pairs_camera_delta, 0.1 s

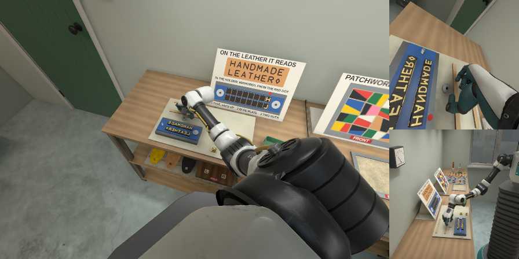R -49 -78 913, 0 57 82, -75 -55 38, 23, tips 16 21 106, 16 73 108, 6 44 74, -10 40 66, -21 39 60. Base. Head -38 55. Camera 739, 0 -57 -82

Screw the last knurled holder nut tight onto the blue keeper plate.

position x=+0 y=+0 z=+0 rotation rx=-0.1 ry=-0.2 rz=+0.1 grip=+1 thumb thumb_x=+0 thumb_y=+0 thumb_z=+0 index index_x=+0 index_y=+0 index_z=+0 middle middle_x=+0 middle_y=+0 middle_z=-1 ring ring_x=+0 ring_y=+0 ring_z=+0 little little_x=+0 little_y=+0 little_z=+0 | base forward=+0 left=+0 turn_left=+0.0
